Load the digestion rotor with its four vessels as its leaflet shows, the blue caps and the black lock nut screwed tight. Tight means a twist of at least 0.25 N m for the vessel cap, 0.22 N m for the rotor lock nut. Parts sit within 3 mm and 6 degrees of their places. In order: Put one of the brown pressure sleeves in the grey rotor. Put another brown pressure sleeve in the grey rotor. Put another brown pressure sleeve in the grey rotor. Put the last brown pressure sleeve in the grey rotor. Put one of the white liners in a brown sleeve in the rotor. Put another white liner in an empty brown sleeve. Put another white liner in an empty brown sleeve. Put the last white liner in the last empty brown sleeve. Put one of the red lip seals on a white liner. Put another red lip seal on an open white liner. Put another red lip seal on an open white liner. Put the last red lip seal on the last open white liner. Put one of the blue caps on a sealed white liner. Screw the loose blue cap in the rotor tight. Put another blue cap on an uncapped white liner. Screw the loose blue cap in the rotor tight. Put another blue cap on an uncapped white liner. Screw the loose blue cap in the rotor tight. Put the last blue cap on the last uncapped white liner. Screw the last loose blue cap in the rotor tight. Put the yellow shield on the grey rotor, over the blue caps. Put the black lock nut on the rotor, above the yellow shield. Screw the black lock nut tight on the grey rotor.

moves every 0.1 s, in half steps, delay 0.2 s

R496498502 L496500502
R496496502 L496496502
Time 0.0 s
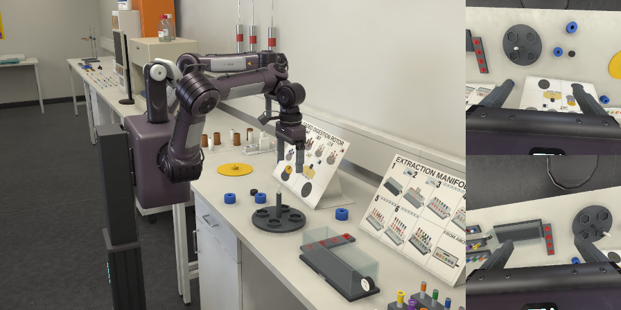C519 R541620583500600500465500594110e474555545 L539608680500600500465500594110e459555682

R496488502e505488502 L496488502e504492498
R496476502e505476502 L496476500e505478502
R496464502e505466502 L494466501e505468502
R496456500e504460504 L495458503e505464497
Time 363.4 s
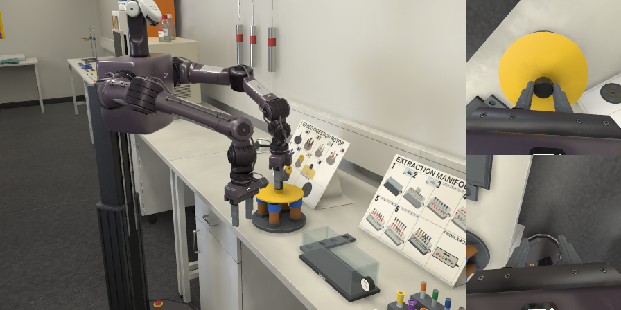C519 R503661572500600500433500426053e435559569 L539664650500600501537500593033e506572712

L496500504500524500500
L496500504500548500500e495488489
L496500504500578500500
L497500504500600500500
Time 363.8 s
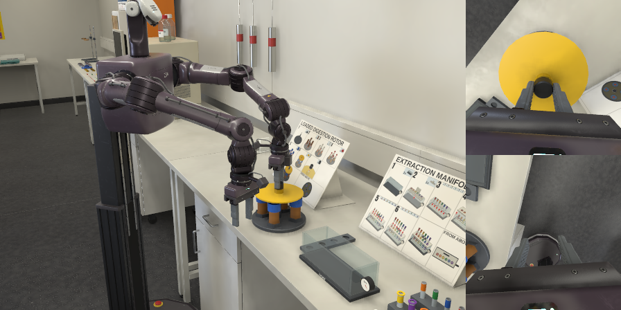C519 R503661572500600500433500426053e435559569 L539664650500600500553500585033e506571712

L497500504500610500500
L497500504500612500500e493474481
L496500502500612500500
L495500503500612500500
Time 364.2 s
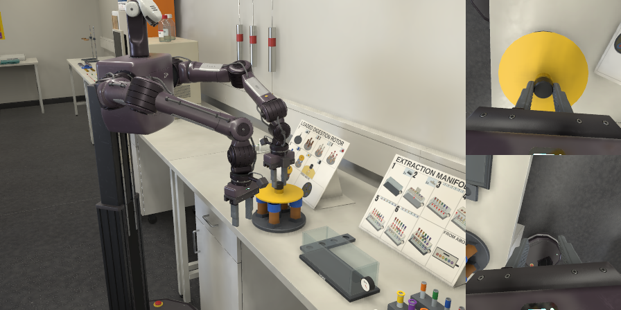C519 R503661572500600500433500426053e435559569 L539665650500600500595500531033e505565710

L496500504500612500500e495492489
L496500504500610500500e495502491
L496500504500610500500e495506489
L496500504500612500500e498506492
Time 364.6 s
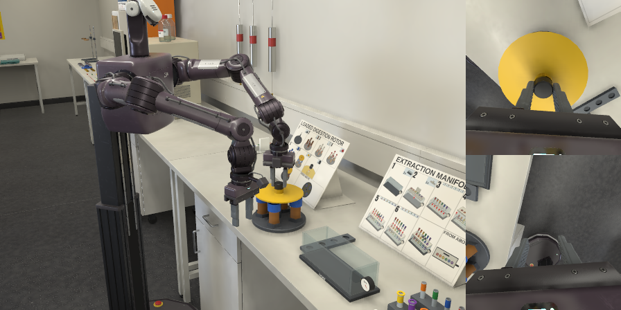C519 R503661572500600500433500426053e435559569 L539665650500600500586500449033e504561710

L496500504500612500500e498510492
L496500504500610500500e494508487
L496500504500612500500e495512491
L496500504500612500500e495512489
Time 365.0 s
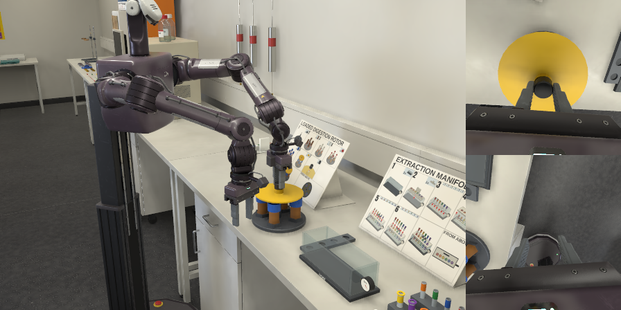C519 R503661572500600500433500426053e435559569 L539665650500600500519500402033e504561710

L496500504500610500500e495506487
L496500504502612499500e496510488
L496500504502612499500e497508490
L496500504502612499500e497508490
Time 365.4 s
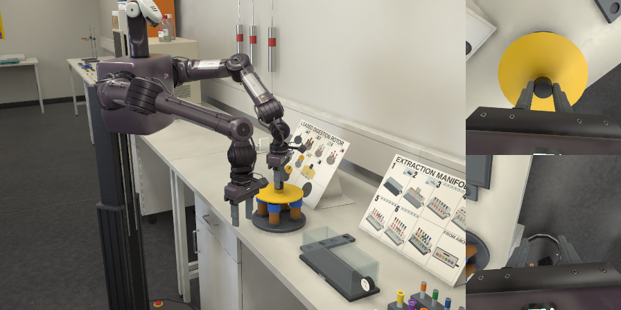C519 R503660571500600500433500426053e435558569 L539665650500600499439500421033e505561710

L496500504500612500500e494508487
L496500504500610500500e494510487
L496500504502610499500e497510490
L496500504500612500500e497506490
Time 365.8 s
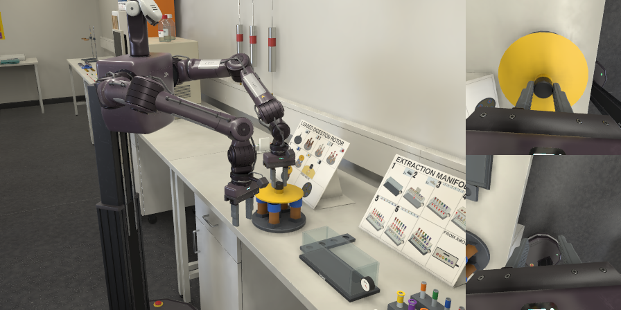C519 R503661572500600500433500426053e435560569 L539665650500600500400500494033e504561710

L496500504500612500500e497504490
L496500504500608500500
L496500504500588500500
L496500504500564500515
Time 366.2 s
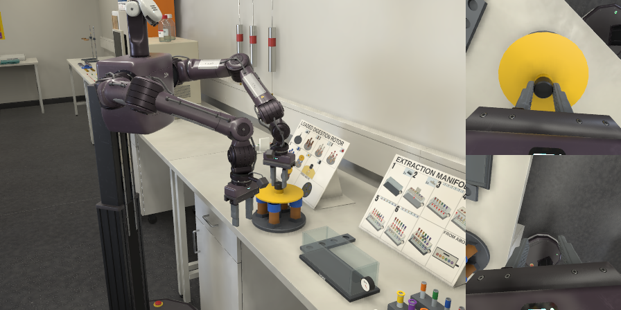C519 R503661571500600500433500426053e435559569 L539665650500600500429500570033e504560709

L496500504500534500510
hold
L499498503
hold
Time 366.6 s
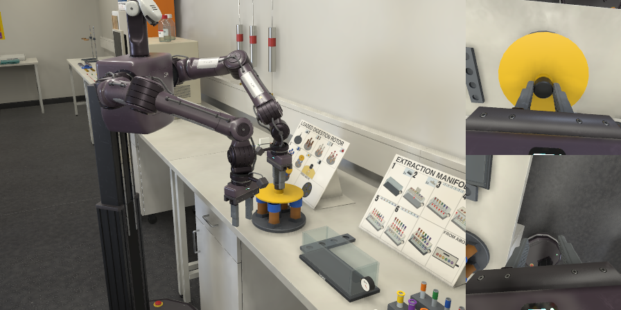C519 R503661571500600500433500426053e435559569 L539665650500600500462500592047e503558708

hold
hold
hold
L497498504500476500500
L497498504500448500500
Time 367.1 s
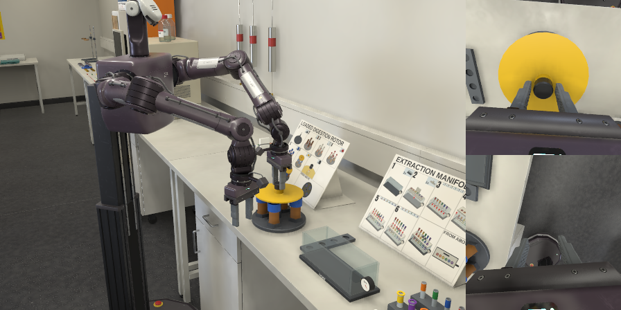C519 R503661572500600500433500426053e435559569 L539665650500600500461500592043e503558708

L498498505500420500500
L498498505500396500500
L498498505499386498500
L497500504499384498500
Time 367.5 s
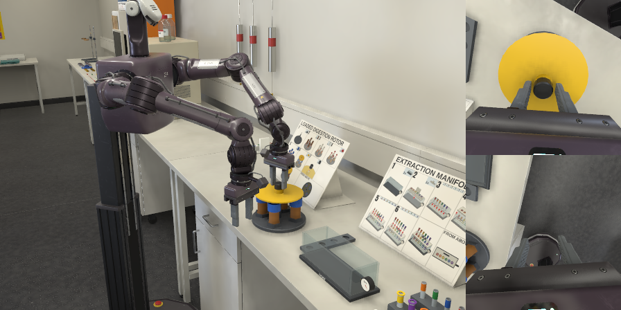C519 R503661572500600500433500426053e435559569 L539665650500600500417500556043e504562709

L497500504500386500500
L496500504500386500500
L497498504500386500500
L497498504500384500500e495518494
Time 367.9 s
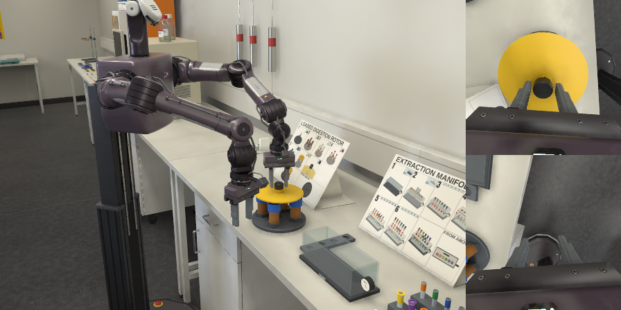C519 R503661572500600500433500426053e435559569 L539665650500600500407500462043e506569712

L497498504500384500500
L497498504500386500500e494508492
L496500504500386500500e495500489
L497498504499386498500e499498489
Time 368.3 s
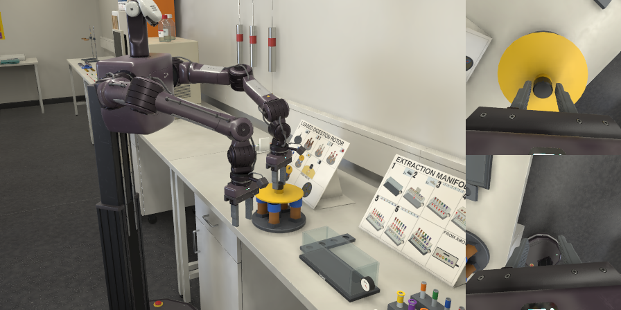C519 R503661572500600500433500426053e435559569 L539665650500600500460500409043e506571712

L497498504500384500500e495502489
L497498504500384500500e495506489
L496498504500386500500e495502491
L496498506500386500500e496506493
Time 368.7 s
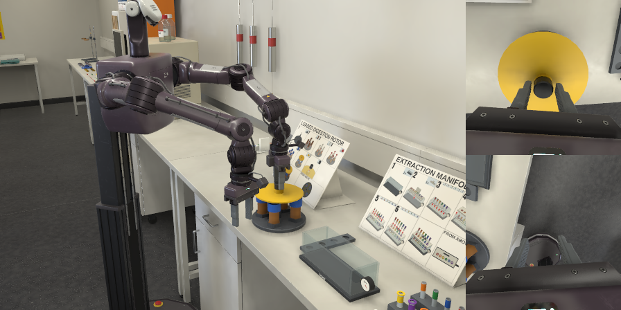C519 R503661572500600500433500426053e435559569 L539665650500600500544500410043e506571712

L497498504500384500500e495502489
L497500504500384500500e494504487
L497498504500386500500e495502489
L497498504500386500500e493502490
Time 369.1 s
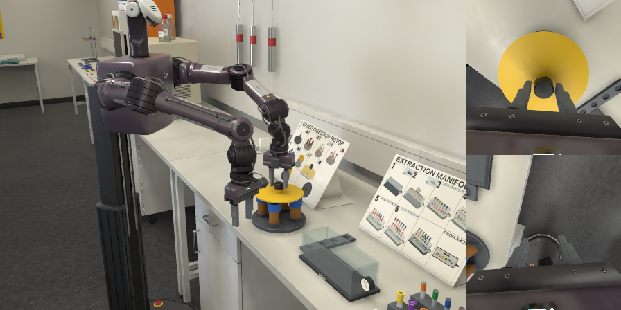C519 R503661572500600500433500426053e435559569 L539665650500600500597500477043e506571712

L496498504500384500500e495502491
L497498504500388500500
L498498505500410500500e495506491
L498500505500434500460e495496489
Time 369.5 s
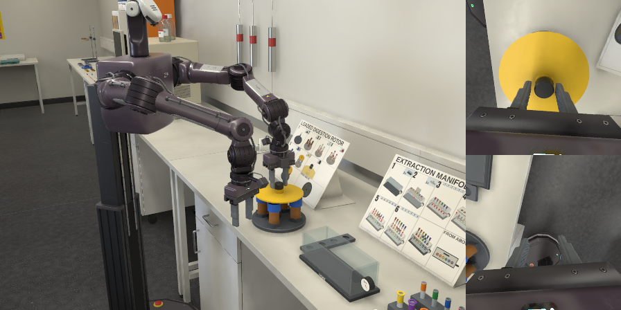C519 R503661572500600500433500426053e435559569 L539665650500600500575500566043e506571712

L497498504499466498460
L496498504500490500460
hold
L497500504500500500467
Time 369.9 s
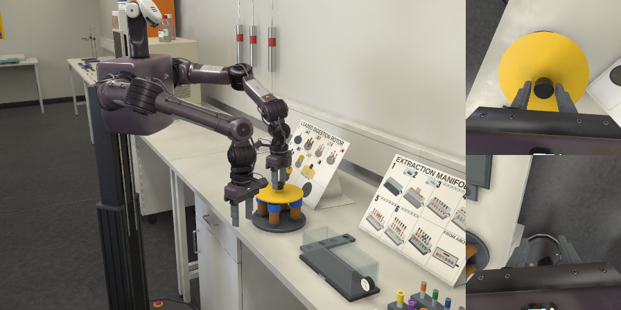C519 R503661572500600500433500426053e435560569 L539665650500600500559500581033e506570712

hold
L497500504500504500500
L497500504500522500500
L497500504500548500500
L497500504500578500500
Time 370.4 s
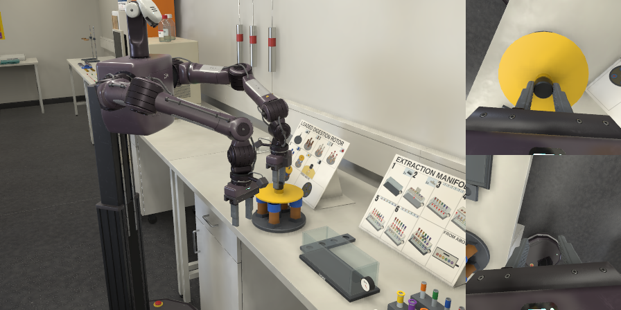C519 R503661572500600500433500426053e435560569 L539665650500600500562500579033e506570712

L496500502500598500500
L496500502500606500500e493478481
L496500502500610500500
L496500502500610500500
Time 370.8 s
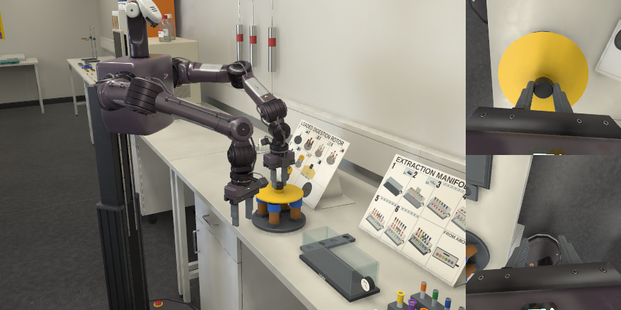C519 R503661572500600500433500426053e435559569 L539665650500600500596500528033e505566711

L495500503500610500500
L495500503500610500500e495500489
L495500503500610500500e495508491
L495500503500608500500e499506494
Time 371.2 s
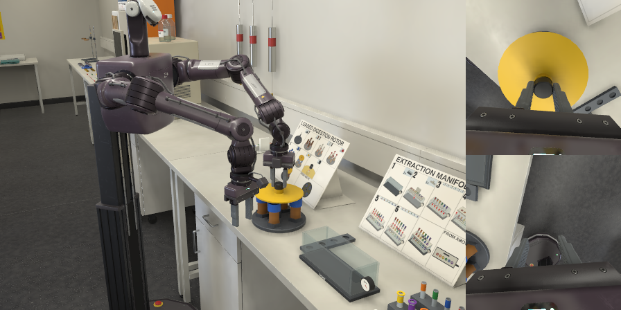C519 R503661572500600500433500426053e435559569 L539665650500600500585500448033e504562709

L495500503500608500500e498504492
L495500503501610502500e496506488
L495500503501610502500e498510492
L495500503501610502500e497508490
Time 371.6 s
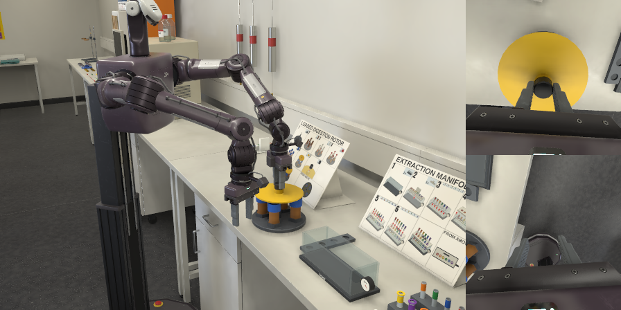C519 R503661572500600500433500426053e435559569 L539665650500600500519500402033e504561709

L496500504501610502500e497508490
L496500504500610500500e495508489
L496500504500608500500e499508494
L496500504500608500500e498508492
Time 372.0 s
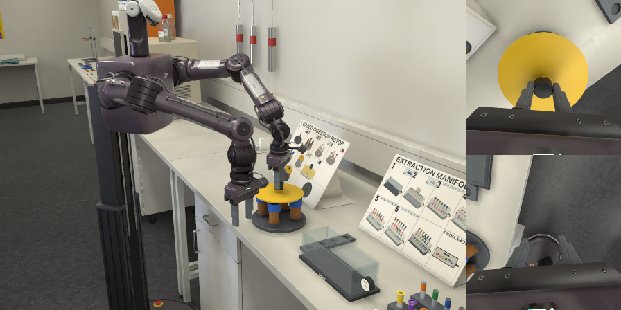C519 R503661572500600500433500426053e435559569 L539665650500600500440500420033e504561709

L496500504500608500500e497506490
L496500504500602500500e495510489
L496500504500590500500e495510489
L496500504500576500500
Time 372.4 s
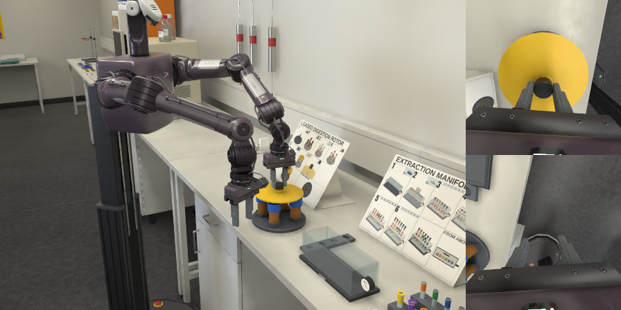C519 R503661571500600500433500426053e435559569 L539665650500600500401500489033e504561709

L496500504500564500500e498506492
L496500504500550500500
L496500504500538500500e498508492
L496500504500522500500
